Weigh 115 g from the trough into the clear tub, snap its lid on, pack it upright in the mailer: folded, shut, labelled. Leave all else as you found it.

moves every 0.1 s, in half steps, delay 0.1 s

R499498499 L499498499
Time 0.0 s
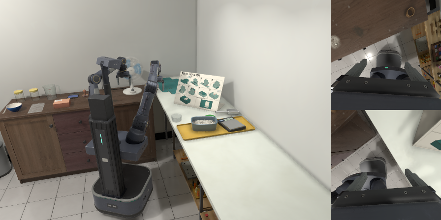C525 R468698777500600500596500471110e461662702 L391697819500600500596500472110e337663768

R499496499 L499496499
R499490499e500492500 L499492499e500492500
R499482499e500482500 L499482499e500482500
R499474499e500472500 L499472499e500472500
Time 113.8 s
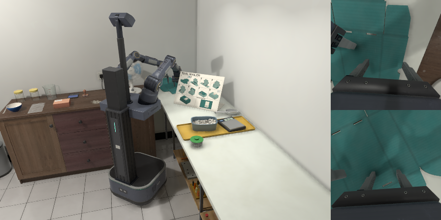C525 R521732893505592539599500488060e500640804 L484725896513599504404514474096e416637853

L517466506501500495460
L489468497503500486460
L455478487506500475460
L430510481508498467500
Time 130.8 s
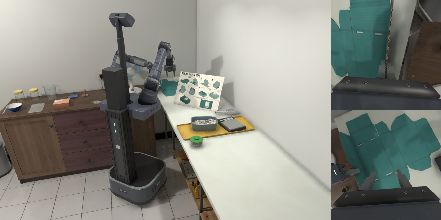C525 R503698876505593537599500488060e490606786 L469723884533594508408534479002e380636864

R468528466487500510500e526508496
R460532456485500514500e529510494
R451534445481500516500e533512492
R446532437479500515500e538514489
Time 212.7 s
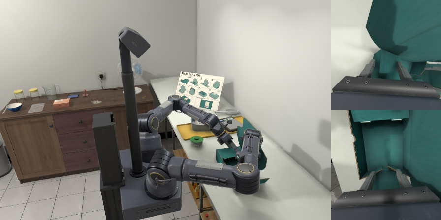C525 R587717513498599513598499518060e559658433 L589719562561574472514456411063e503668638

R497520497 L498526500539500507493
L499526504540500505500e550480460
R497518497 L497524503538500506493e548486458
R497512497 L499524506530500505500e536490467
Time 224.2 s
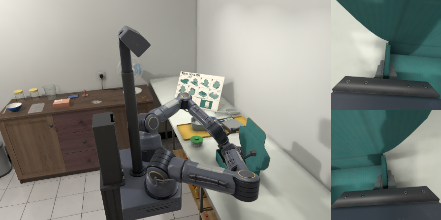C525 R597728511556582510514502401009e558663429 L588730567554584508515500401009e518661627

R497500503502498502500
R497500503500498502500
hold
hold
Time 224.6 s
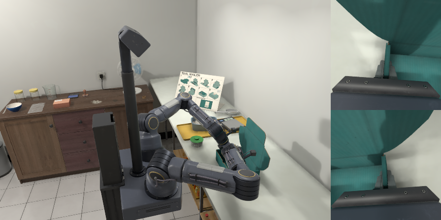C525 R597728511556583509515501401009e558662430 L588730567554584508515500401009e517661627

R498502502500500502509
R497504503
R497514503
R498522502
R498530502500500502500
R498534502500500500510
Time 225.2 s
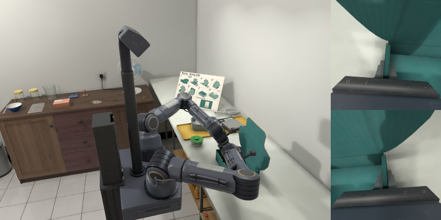C525 R597729511555583509515500401010e559663431 L588730567554584508515500401009e517661627

R500536502500500498503
R500534500500502498497
R502532498499502496500e502528502
R502532498e502530502
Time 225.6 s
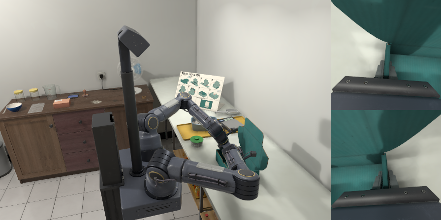C525 R596730512553585509516501401013e559663431 L588730567554584508515500401009e517661627

hold
R504528499
R504516499500502490497
R504504499
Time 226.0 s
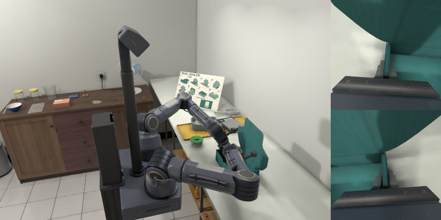C525 R596731512551585509516501401017e559664431 L588730567554584508515500401009e517661627

R504502499498502489500
R504504499498502491496
hold
hold
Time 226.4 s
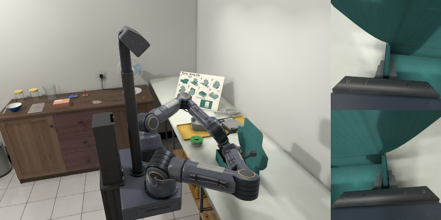C525 R597730512553584509515500401013e559663431 L588730567554584508515500401009e517661627

hold
hold
R500500500499502496517 L502506502501500496521
R500496500 L502496500
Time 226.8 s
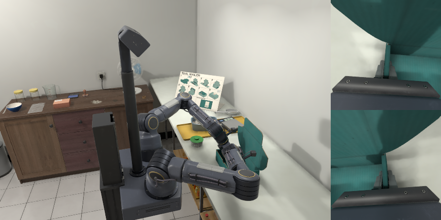C525 R597730512554584508515500401013e559663431 L588730567554584508515500401009e517661627

R500494500 L502494500
R497494497500500498500 L498490500
R482472496500500502500 L482472498500500500500
R470450495499500506500 L468450495499500506500
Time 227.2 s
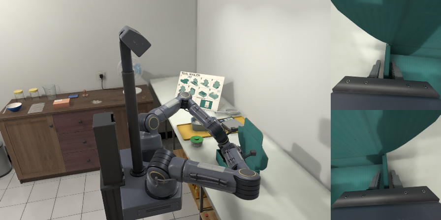C525 R596729512554584508515500401030e559663431 L588729567554584508515500401030e517660627

R462436494497500512500e492460488 L462436496498500510500
R461434489498500516500e489460487 L460434497499500514500e485454505
R460426485497500522500e487452487 L458426503497500522500e481452504
R465428484496500526500e486454491 L460428505496500526500e481454502
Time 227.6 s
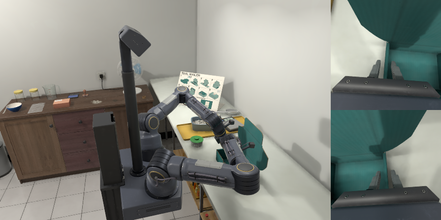C525 R589715510546588507515500401030e557654429 L580715566547588507515500401030e514650628

R478452489496500518500 L474452505496500518500
R491482496 L492482500
L500498500500500502500
hold
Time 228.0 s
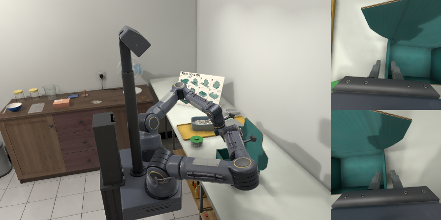C525 R585707508537593505515500401030e555647427 L577707567537593505515500401030e511644629

hold
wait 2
L498500502
hold
hold
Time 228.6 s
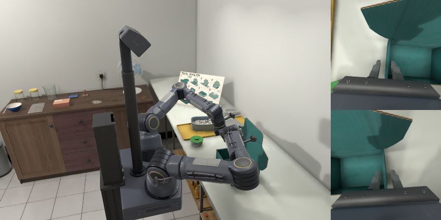C525 R585707508537593505515499401030e555647427 L576707567537593506515500401030e511644628

hold
Le501488494
Le496464489
Le493448484
Le494446480
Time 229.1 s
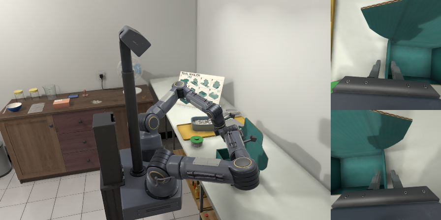C525 R585707508537593505515499401030e555647427 L576707567537593506515500401030e511640628

hold
hold
hold
hold
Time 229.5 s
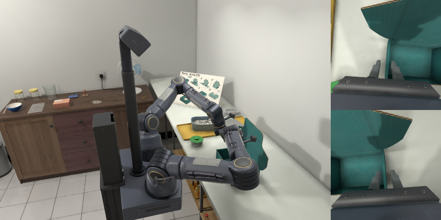C525 R585707508537593505515499401030e555647427 L576707567537593506515500401030e510633625

R498486489499488504520 L475498521499500504516
R500474480496474507500 L454496543498500508500
R500468473495468511500 L441494554500500510500
R499470475495466511500e483500474 L440496556499500512500
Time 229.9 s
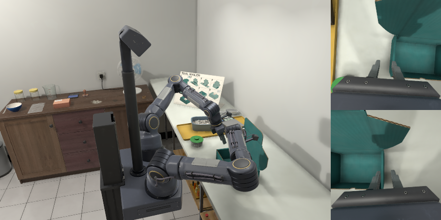C525 R586704505533594508527499404030e553646425 L571707573534594505515500401041e505632628

R502472474496468509500e486502480 L432500565497500514500
R501474478494470509500e489500483 L427500570497500516500
R500474480494472507500 L425500569499500514500
R502476482495474505500 L433500563499500514500
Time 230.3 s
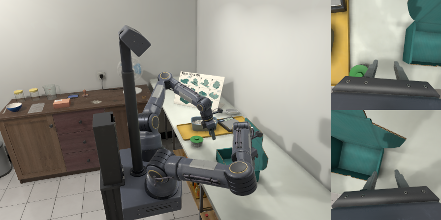C525 R586698501524597511548498412050e549645419 L556706587524597503515500401046e489628635

R502476482493472505500 L433502561499500514500e427494516
R502474484493472503500 L435502559499500512500e429498513
R503472484492470500500 L435502561499500512500e428494509
R503470484490470498500 L438500558497500512500
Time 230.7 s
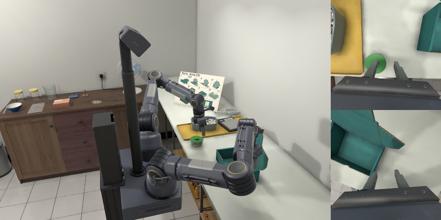C525 R587694497519598511563497422050e548644418 L544707598516599503515500401046e473626638

R503472488490468498500 L462500534498500508500
R505470489491468496500 L485498513
R507470489491468496500e501494504
R505468489489466493500
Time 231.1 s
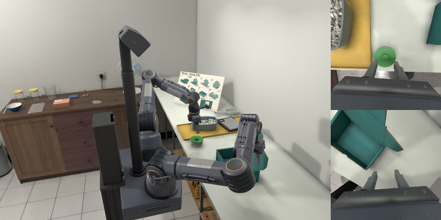C525 R588687494519598509581490442050e547641418 L536707606511599501515500401046e463624639

R504468491488464491500
R506468493488464489500
R505468495490466490500
R505470495490468492500e499492504
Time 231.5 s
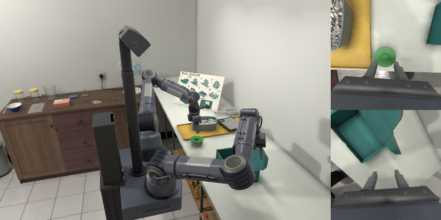C525 R590680493523597506592480466050e546638419 L536707606511599501515500401046e463624638

R505472495490468492500e499492504
R507472495490468490500e498492502
R505472495490470490500e496492499
R505472497490470490500e496492499
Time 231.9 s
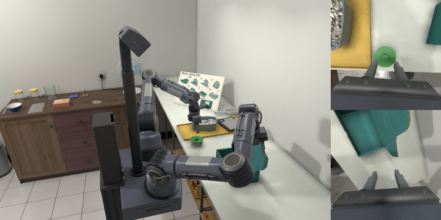C525 R591675492527596505596473487050e545636419 L536707606511599502515500401046e463624638

R505472497490470490500e496492499
R505472497492470490500 L498500500
R503482497495482495500
hold
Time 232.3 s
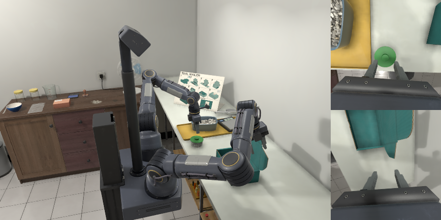C525 R592669492533594505594466511050e544634419 L536707606511599501515500401046e463624639

hold
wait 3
R497500497 L498498498
hold
hold
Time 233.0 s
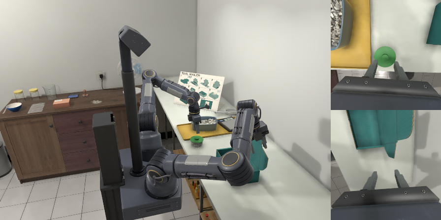C525 R593668491534594505593466513050e544634419 L536707606511599501515500401046e463624639

R498498500 L498498500
hold
L498502500
L497524503
L499546506
L499552504e517536516
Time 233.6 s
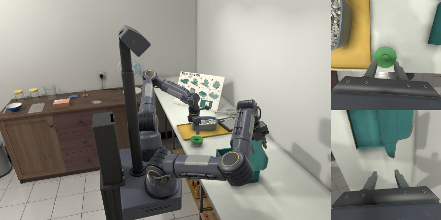C525 R593668491534594505593466513050e544634419 L536709606511599502515500401046e464625639

L500548502500500500497
L498540502
L498530500
L498518500
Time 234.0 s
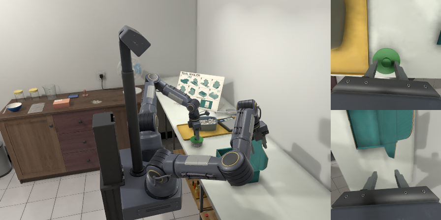C525 R593668491534594505593466513050e544634419 L536720607510599501515500401046e467631642

L498506500500502500497
hold
L498498500500500500497
hold
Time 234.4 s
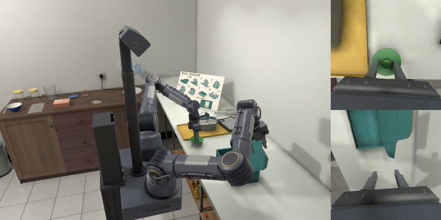C525 R593668491534594505593466513050e544634419 L536722607510599501514500401037e468633642

L500498500500500500497
hold
L498498498500500498497
hold
